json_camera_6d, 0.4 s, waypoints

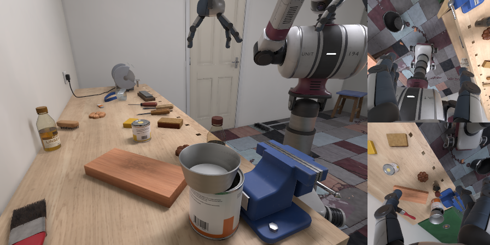R 91 -282 687, 0 93 37, 99 7 -16, 116, tips 0 -68 146, 23 102 129, 0 65 147, -23 102 129. L 492 -291 579, 1 93 36, -98 -7 20, 126, tips 0 76 145, 23 -74 147, 0 -74 147, -23 -74 147. Camera 381, -1 -93 -36
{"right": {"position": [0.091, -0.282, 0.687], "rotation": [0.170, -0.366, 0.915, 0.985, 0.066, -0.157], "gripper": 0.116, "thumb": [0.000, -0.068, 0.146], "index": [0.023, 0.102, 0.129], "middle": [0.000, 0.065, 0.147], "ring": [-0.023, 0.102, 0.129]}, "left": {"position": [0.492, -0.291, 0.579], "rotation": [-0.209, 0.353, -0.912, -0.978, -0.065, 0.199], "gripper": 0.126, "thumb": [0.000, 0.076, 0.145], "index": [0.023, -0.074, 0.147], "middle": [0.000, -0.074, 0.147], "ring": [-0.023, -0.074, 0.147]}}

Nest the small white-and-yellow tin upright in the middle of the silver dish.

{"right": {"position": [0.032, -0.226, 0.719], "rotation": [-0.204, -0.490, 0.847, 0.969, 0.024, 0.247], "gripper": 0.100, "thumb": [0.000, -0.059, 0.145], "index": [0.023, 0.102, 0.129], "middle": [0.000, 0.061, 0.147], "ring": [-0.023, 0.102, 0.129]}, "left": {"position": [0.492, -0.291, 0.579], "rotation": [-0.209, 0.354, -0.912, -0.978, -0.065, 0.200], "gripper": 0.126, "thumb": [0.000, 0.076, 0.145], "index": [0.023, -0.074, 0.147], "middle": [0.000, -0.074, 0.147], "ring": [-0.023, -0.074, 0.147]}}
